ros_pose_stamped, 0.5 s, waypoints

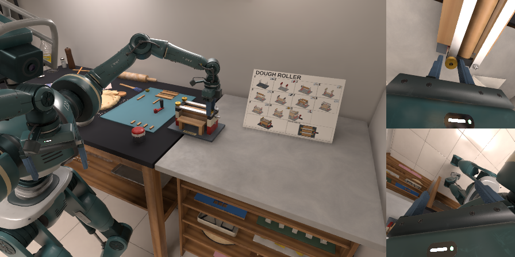R 199 -121 1133, 0 -1 -100, -84 -54 1, 110. L 533 464 1039, 0 0 -100, 26 97 0, 36. Base. Camera 637 -556 1573, -15 84 -52, 98 18 0
right_pose: {position: {x: 0.1993, y: -0.1207, z: 1.1330}, orientation: {x: 0.876, y: -0.481, z: 0.000, w: 0.003}}
right_gripper: {position: 0.1100}
left_pose: {position: {x: 0.5328, y: 0.4641, z: 1.0386}, orientation: {x: -0.130, y: -0.991, z: 0.001, w: 0.000}}
left_gripper: {position: 0.0360}
base: {forward: 0.0000, left: 0.0000, turn_left: 0.000}

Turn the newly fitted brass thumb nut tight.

right_pose: {position: {x: 0.1993, y: -0.1204, z: 1.1330}, orientation: {x: 0.876, y: -0.481, z: 0.000, w: 0.003}}
left_pose: {position: {x: 0.5325, y: 0.4645, z: 1.0386}, orientation: {x: -0.123, y: -0.992, z: 0.001, w: 0.001}}
left_gripper: {position: 0.0013}
base: {forward: 0.0000, left: 0.0001, turn_left: 0.000}
